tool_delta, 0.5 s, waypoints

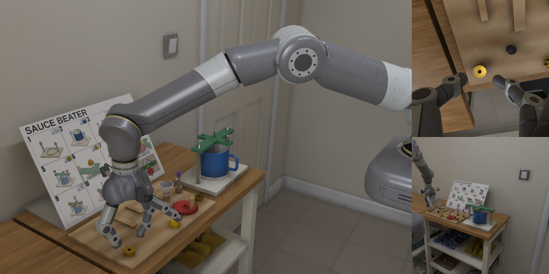R -170 600 837, 0 100 0, 75 0 66, 44, tips 0 -35 176, 30 124 157, 0 32 178, -30 125 157. Camera 669, 1 38 93, 100 -3 0

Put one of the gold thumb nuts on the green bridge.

R500500522500501501499t500500500i500500500m500500500r500500500
